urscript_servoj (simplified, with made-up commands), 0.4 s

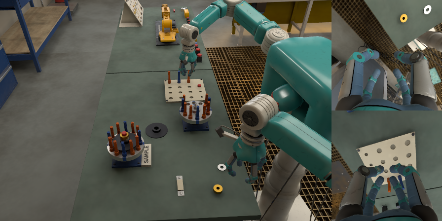R joints 90 95 -94 113 -79 75 -77, 395 -435 153, 1 -1 -100, 36 -93 1, 21, tips 0 -17 123, 17 0 123, 0 17 123, -17 0 123. L joints 81 74 -55 110 -76 102 -33, 420 295 259, 1 0 -100, 0 -100 0, 45, tips 0 29 123, 29 0 123, 0 -29 123, -29 0 123. Torso joints 416. Base. Camera 722 765 890, -14 -77 -62, -98 19 -2
right: servoj([1.5786, 1.6638, -1.6491, 1.9791, -1.3785, 1.3063, -1.3512])
right: rq_move(213)
right: set_thumb([0.000, -0.017, 0.123])
right: set_index([0.017, 0.000, 0.123])
right: set_middle([0.000, 0.017, 0.123])
right: set_ring([-0.017, 0.000, 0.123])
left: servoj([1.4223, 1.2829, -0.9600, 1.9277, -1.3297, 1.7790, -0.5725])
left: rq_move(164)
left: set_thumb([0.000, 0.029, 0.123])
left: set_index([0.029, 0.000, 0.123])
left: set_middle([0.000, -0.029, 0.123])
left: set_ring([-0.029, 0.000, 0.123])
set_torso([0.416])
set_base([0.000, 0.000, 0.0000])

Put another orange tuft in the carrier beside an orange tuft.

right: servoj([1.4396, 1.8202, -1.6845, 1.8794, -1.3661, 1.2087, -1.5654])
right: rq_move(212)
right: set_middle([0.000, 0.018, 0.123])
left: set_thumb([0.000, 0.030, 0.124])
left: set_index([0.029, 0.000, 0.124])
left: set_middle([0.000, -0.029, 0.124])
left: set_ring([-0.029, 0.000, 0.124])
set_base([0.000, 0.000, 0.0001])
